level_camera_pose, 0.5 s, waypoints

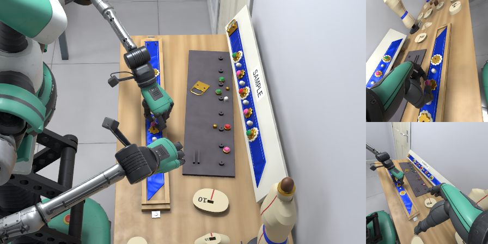R -51 1028 873, -23 91 36, 77 -6 64, 96, tips 15 -12 123, 21 106 124, 4 106 125, -13 107 122, -28 104 102. L -56 1268 1223, -1 100 0, -64 -1 77, 7, tips 18 -31 107, 19 -61 108, 6 -45 63, -10 -43 56, -22 -42 51. Base. Camera 1305, 2 71 70, 100 -2 0
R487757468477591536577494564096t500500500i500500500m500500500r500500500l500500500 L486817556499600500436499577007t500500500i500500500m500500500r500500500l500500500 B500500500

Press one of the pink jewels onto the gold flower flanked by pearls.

L486820556499600500436499576000t501493496i500509495
